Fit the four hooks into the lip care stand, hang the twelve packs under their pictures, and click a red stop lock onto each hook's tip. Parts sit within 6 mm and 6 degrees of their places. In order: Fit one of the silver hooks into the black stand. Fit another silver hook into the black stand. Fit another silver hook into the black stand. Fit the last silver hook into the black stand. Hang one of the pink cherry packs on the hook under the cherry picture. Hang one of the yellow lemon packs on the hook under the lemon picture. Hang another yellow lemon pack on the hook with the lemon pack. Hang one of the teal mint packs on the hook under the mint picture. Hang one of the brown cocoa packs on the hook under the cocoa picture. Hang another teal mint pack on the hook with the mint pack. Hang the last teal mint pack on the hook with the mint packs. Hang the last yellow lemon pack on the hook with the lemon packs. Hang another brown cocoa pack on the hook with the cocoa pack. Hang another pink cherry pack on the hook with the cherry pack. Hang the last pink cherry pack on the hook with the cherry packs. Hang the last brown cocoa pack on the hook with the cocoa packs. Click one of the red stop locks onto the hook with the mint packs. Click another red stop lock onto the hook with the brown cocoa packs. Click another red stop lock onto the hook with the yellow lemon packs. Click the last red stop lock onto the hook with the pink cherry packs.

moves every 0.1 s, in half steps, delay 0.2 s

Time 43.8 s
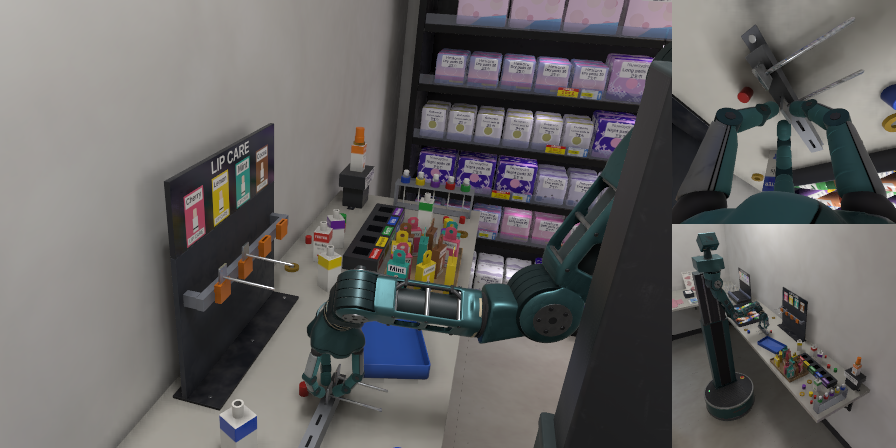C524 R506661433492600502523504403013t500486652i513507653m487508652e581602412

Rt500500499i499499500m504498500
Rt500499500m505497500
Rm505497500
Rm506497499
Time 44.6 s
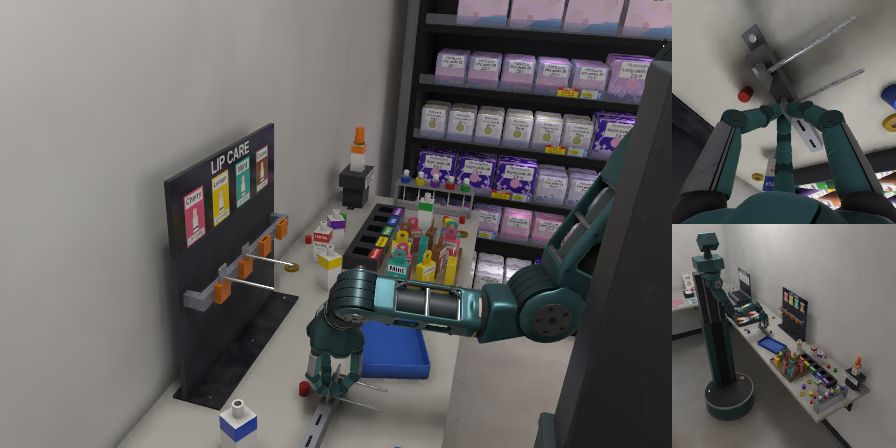C524 R506661433492600502523504403002t500492651i510506653m494504652e581602412

R502498501t500520487i467481472m529483474
Rt500521486i466480471m530483473
Rt500522485i465480469m531482471
Rm531482470
hold
R502492501
R502484501
R502470501
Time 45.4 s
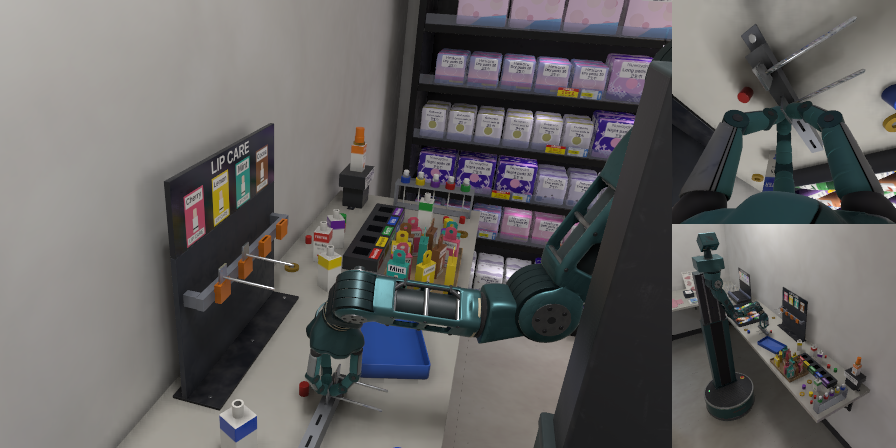C524 R506661433492600502523504403000t500494649i510506652m495503651e581602412

R500458500t500520487i467481472m529483474
R500442500t500515491i473484480m523487481
R498428499
R498416499
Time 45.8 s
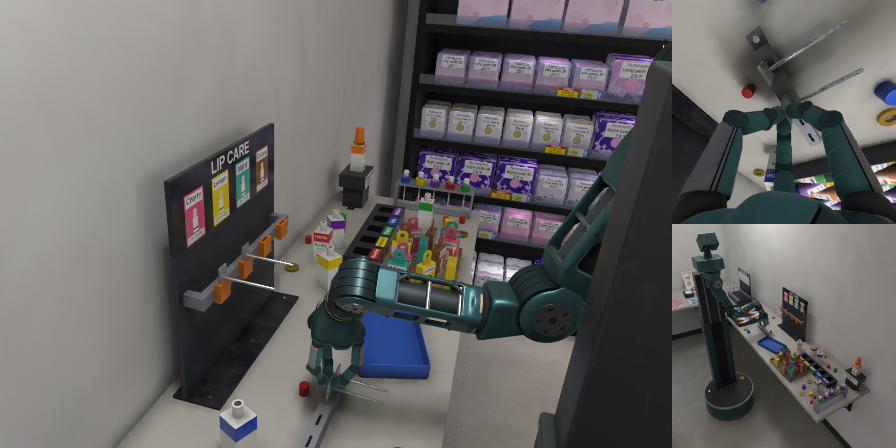C524 R506656433492600502523504403000t500494649i510506652m495503651e581602412

R497408503t500518489i470483476m526485478
R495406515t500520486i467481472m528484474
R490404531500502500500t500522484i464479468m531482470
R482406545
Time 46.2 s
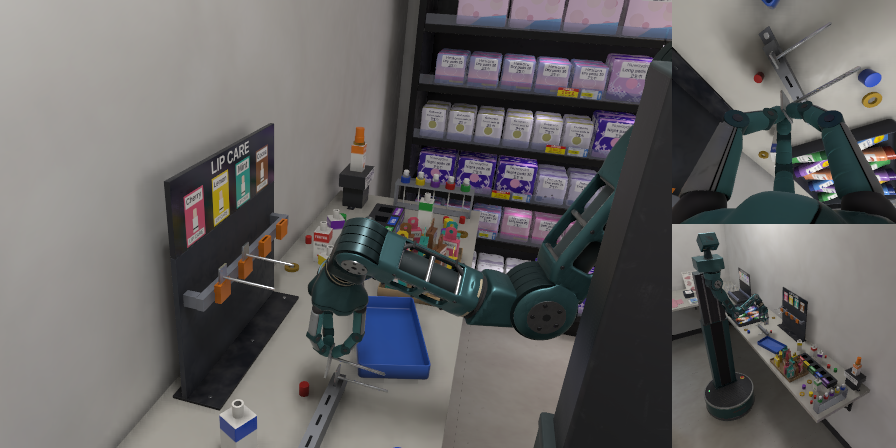C524 R506638433492600502523504403000t500493650i510506653m495503651e578601412

R476408556
R473414567
R469420572
R465426577502500501500
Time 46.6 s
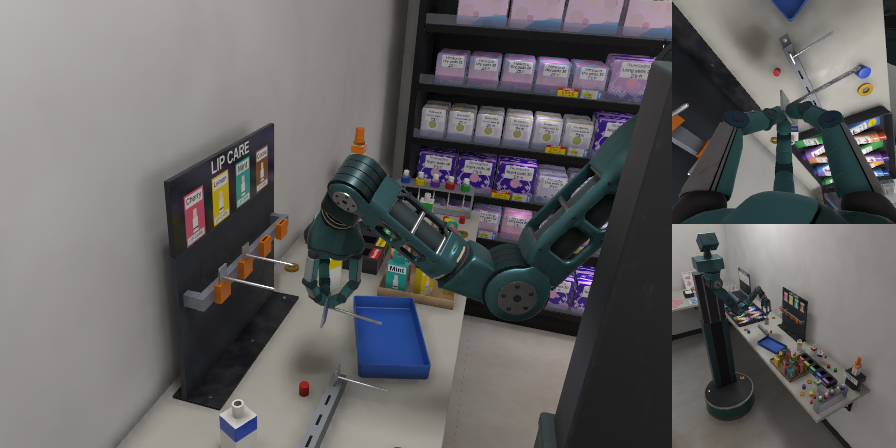C524 R502616444491600502522504403000t500494649i510506653m495503651e565593419

R462432580
R459442586503500503500
R454452586503500505500
R452464586
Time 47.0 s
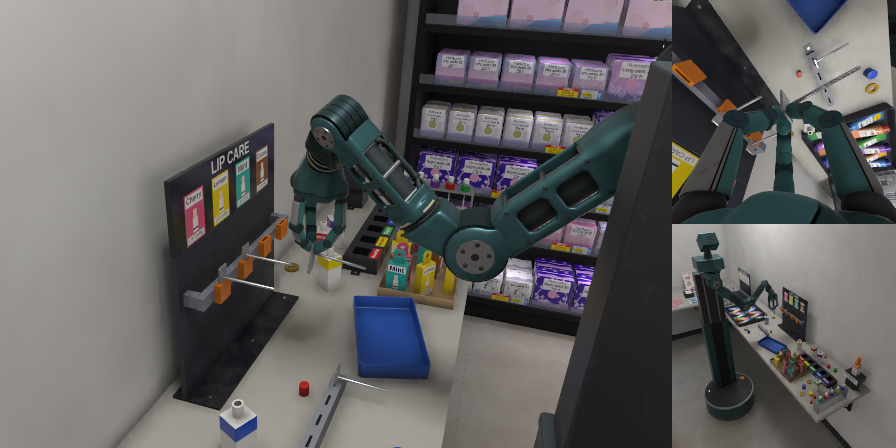C524 R494601461491600503522505403000t500494649i510506653m495503651e553581429

R451474583501500504500
R451486577502500507500
R453496569502500507500
R459508556
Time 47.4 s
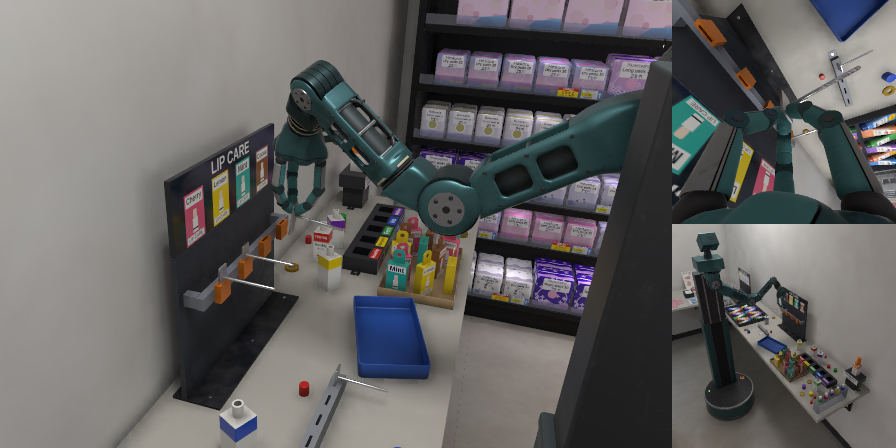C524 R484594479489599503522506403000t500494649i510506653m495503651e547569439

R464518543501500504500
R471532525
R480540511
R487536502
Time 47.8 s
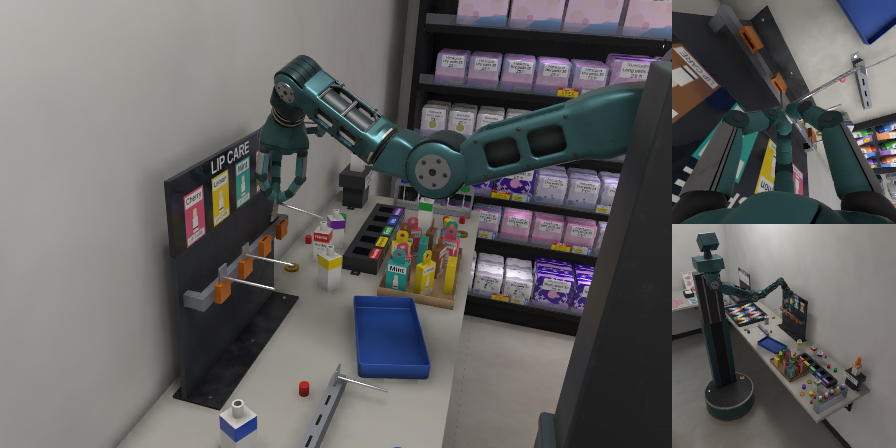C524 R476596491486599504522507403000t500494649i510506653m495503651e544560444

R491524501t500520487i467481472m529483474
Rt500514492i473484480m523487482
hold
R501500498t500515491
